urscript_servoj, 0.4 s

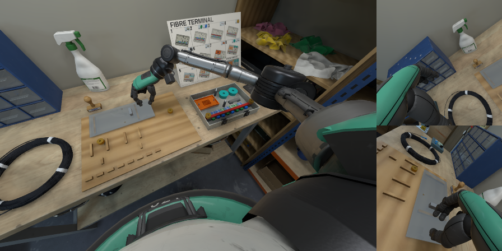R joints 73 27 -75 77 103 -57 -46, 523 29 977, 0 16 -99, 9 98 16, 22, tips 15 28 125, 24 65 126, 6 65 126, -10 40 66, -21 39 60. L joints 93 86 -41 117 89 -105 37, 361 378 1301, 0 -1 -100, -99 -16 0, 96, tips 15 12 123, 21 -106 124, 4 -106 125, -13 -107 122, -28 -104 102. Torso joints 318. Base. Head -18 52. Camera 95 -23 1364, 54 -19 -82, -30 -95 2
servoj([1.2729, 0.4718, -1.3005, 1.3465, 1.8020, -0.9910, -0.8087]) # right
rq_move(195) # right
set_thumb([0.015, 0.028, 0.125]) # right
set_index([0.024, 0.065, 0.126]) # right
set_middle([0.006, 0.065, 0.126]) # right
set_ring([-0.010, 0.040, 0.066]) # right
set_little([-0.021, 0.039, 0.060]) # right
servoj([1.6306, 1.4999, -0.7082, 2.0358, 1.5507, -1.8397, 0.6391]) # left
rq_move(0) # left
set_thumb([0.015, 0.012, 0.123]) # left
set_index([0.021, -0.106, 0.124]) # left
set_middle([0.004, -0.106, 0.125]) # left
set_ring([-0.013, -0.107, 0.122]) # left
set_little([-0.028, -0.104, 0.102]) # left
set_torso([0.318])
set_base([0.000, 0.000, 0.0000])
set_head([-0.3074, 0.9064])

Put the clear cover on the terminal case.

servoj([1.3019, 0.1619, -1.2921, 0.9601, 1.9045, -1.1155, -1.1165]) # right
set_middle([0.006, 0.066, 0.126]) # right
servoj([1.6326, 1.4970, -0.7068, 2.0360, 1.5512, -1.8430, 0.6414]) # left
